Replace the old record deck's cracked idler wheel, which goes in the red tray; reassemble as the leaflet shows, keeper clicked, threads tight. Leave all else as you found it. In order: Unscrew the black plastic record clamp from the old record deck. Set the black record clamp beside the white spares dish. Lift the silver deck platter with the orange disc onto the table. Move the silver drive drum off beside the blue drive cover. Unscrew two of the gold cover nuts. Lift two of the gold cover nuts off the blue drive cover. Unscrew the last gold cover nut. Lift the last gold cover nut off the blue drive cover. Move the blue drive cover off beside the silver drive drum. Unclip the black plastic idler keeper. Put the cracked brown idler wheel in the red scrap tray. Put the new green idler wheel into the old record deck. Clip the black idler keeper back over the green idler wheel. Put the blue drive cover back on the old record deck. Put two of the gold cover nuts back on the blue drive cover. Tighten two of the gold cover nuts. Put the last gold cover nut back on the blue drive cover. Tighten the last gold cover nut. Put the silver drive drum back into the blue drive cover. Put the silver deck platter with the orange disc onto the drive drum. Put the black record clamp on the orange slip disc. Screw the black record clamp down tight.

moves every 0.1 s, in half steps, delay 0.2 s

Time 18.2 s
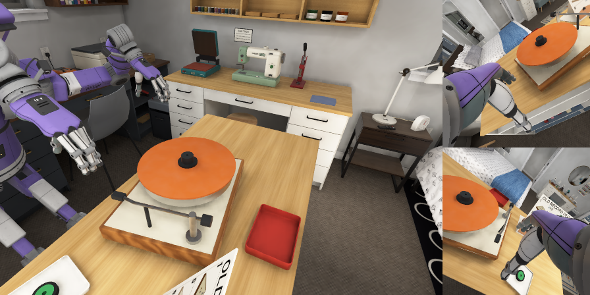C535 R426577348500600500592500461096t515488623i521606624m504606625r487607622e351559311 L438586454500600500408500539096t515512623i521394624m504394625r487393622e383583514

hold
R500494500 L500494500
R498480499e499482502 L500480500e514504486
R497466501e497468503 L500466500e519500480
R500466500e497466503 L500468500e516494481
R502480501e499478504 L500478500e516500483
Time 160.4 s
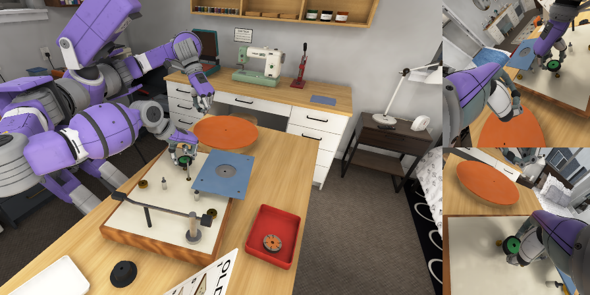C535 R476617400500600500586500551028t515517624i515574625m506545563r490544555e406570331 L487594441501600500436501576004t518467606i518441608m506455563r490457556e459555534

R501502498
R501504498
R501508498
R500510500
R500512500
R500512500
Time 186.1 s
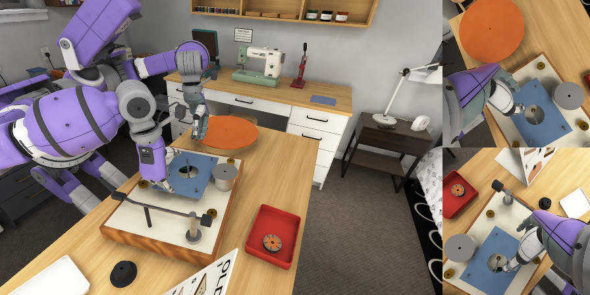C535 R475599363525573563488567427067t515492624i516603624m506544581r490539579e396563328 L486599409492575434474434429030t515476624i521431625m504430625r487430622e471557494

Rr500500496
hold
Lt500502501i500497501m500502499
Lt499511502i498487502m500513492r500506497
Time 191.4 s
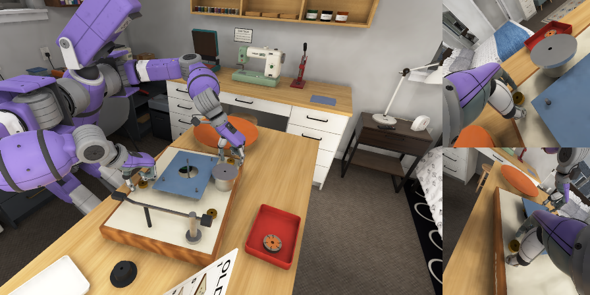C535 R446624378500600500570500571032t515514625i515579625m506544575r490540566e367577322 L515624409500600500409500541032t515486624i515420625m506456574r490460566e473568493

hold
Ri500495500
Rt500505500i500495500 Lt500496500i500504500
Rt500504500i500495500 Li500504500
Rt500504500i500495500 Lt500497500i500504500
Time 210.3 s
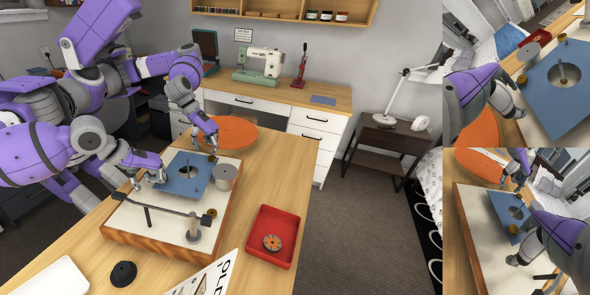C535 R452615367500600501591500542032t515514625i515578625m506544574r490540566e364576322 L494615410500600500409500542032t515486624i515421625m506457574r490459566e471559495

R542500545e570490498 L484500470
R555500507e561490499 L473500476i501504500
R544500481i500501500e532494500 L466500484i501505500
R523500470 L455500504i501508499
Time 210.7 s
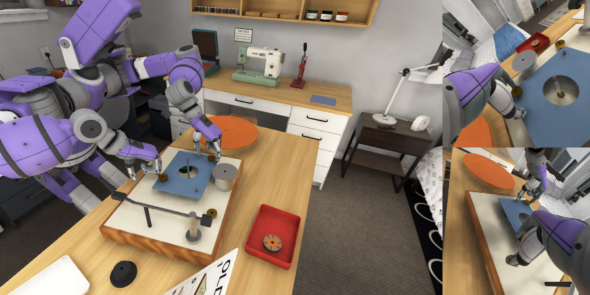C535 R455615378500600500590500543032t515514625i515578625m506544574r490540566e375574322 L494615402500600500409500541034t515486624i514416626m506457574r490459566e471558488

R511498468 L446498528
R498500467 L471500551i500507499
R487500467i500495500 L521500567i500501500e500498565
R472500469i500492500 L551500544i500498501e499500545
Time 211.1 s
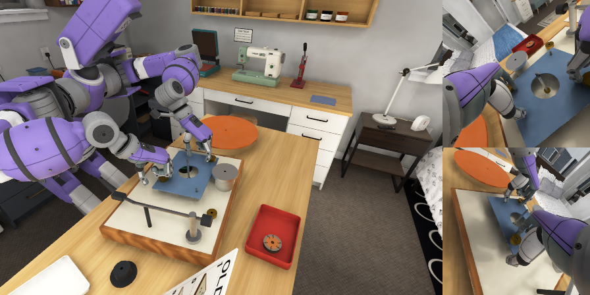C535 R460615372500600501590500543035t515514625i515584625m506544574r490540566e374575322 L484615405500600500409500542031t515486624i515423625m506457574r490459566e471558492

R446500478i501492500 L555500496
R440502510i501492500 L539500462i499498500
R460502555i501498500 L512500455
R500500569i500502500 L494500461
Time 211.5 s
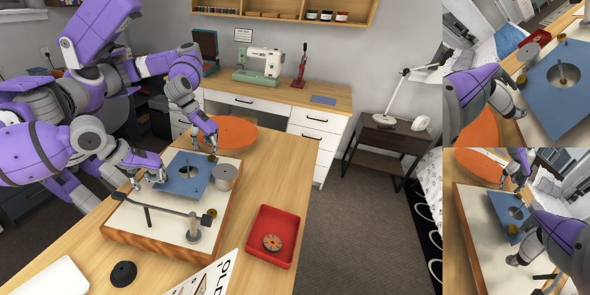C535 R452615367500600501591499542032t515514625i515578625m506544574r490540566e363576322 L494615410500600500409500542032t515486624i515421626m506457574r490459566e471559495

R541500542i500503500 L484500470
R555500507 L473500476i502504500
R544500481 L466500484
R525500471 L455500504i502508500e497490497
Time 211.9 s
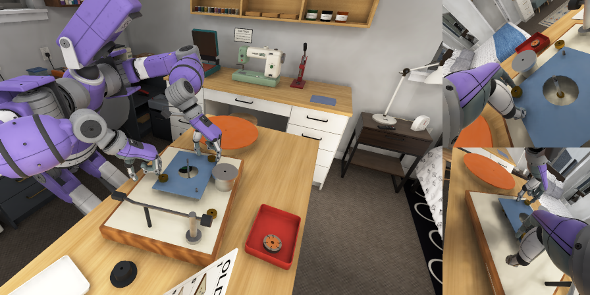C535 R454615378500600500590500543032t515514625i515579625m506544574r490540566e374575322 L494615402500600500409500541034t515486624i514416625m506457574r490459566e471559488

R511498468 L446498528i501508500e497484518
R499498465 L471498551i500506500e499490545
R489500468i500494500 L521500567i499501500e501502567
R471502471i500491500 L553500545i499498500e501508550
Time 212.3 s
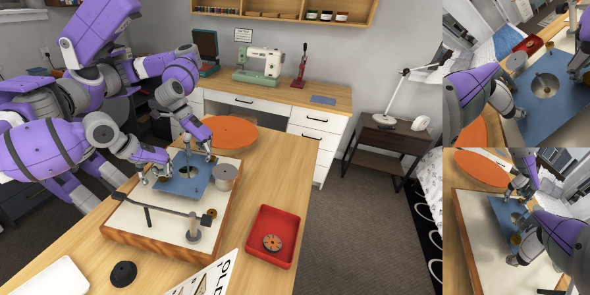C535 R459615372500600501590500543035t515514625i515584625m506544574r490540566e374575322 L484615405500600500409500542031t515486624i516423625m506457574r490459566e471557492

R446500478i501492500 L557500497i499497500e503510499
R441502508i502491500 L539500462e502506462
R460500555i501497500 L512500455
R500500569i500502500 L493500463
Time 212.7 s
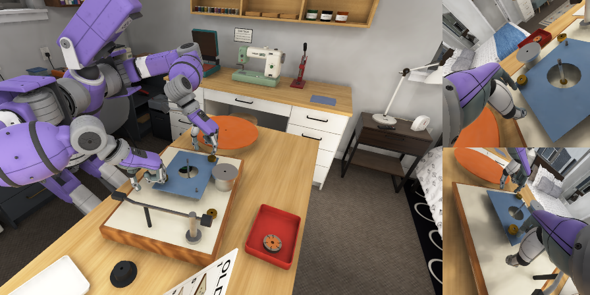C535 R452615367500600501591500542031t515514625i515577625m506544574r490540566e364576322 L494615410500600500409500542032t515486624i515421625m506457574r490459566e471559495

R541500542i500504500e568490497 L484500470
R553500506e562490501 L474500474
R542500480e532494502 L466500484i501505500
R523500479 L466500493i501507500
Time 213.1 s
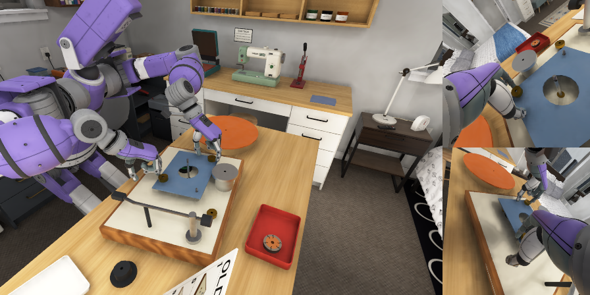C535 R455615378500600500590500543032t515514625i515579625m506544574r490540566e374575322 L494615402500600500409500541034t515486624i514416625m506457574r490459566e471559488

R509500489 Li501508500
Ri499497500 Li500508500
Ri499496500
R497500497i499495500
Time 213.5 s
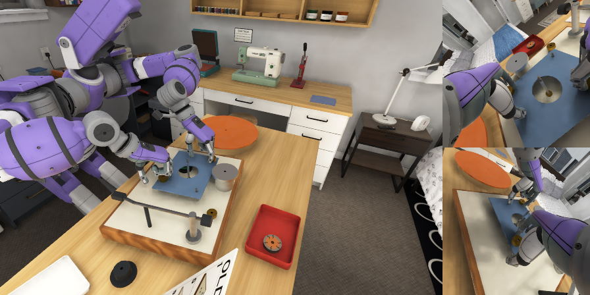C535 R459615375500600501590500543034t515514625i516582626m506544574r490540566e376575322 L489615401500600500409500542032t515486624i516422625m506457574r490459566e471558487

R499500491 L505500493i500501500
R501500481i500494500 L519500480i499500500
R497500471i500493500 L536500485i499498500
R487500467i500492499 L548500511i499497500
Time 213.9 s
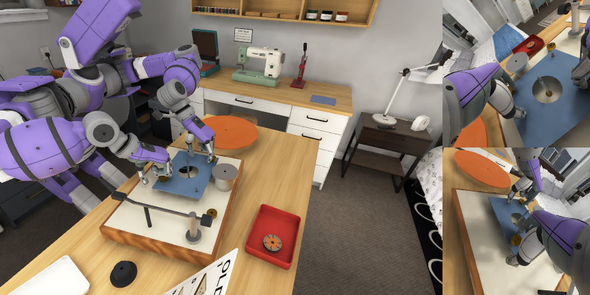C535 R459615374500600501590500543034t515514625i514583626m506544574r490540566e375575322 L490615400500600500409500542030t515486624i516425625m506457574r490459566e471559485

R495500474 L542500525i500497500
R520500493i502492499 L519500516
R530500516
R521502543i500503501
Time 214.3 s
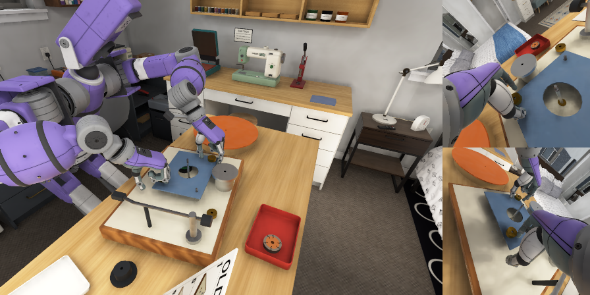C535 R459615368500600501590499543031t515514625i514576625m506544574r490540566e374575322 L498615401500600500409500542032t515486624i515422625m506457574r490459566e471560488

R509500547500494500500i500505501 L500500500
R503498525498484499500
R500498506500472500500i500502500
R500500500500462500500
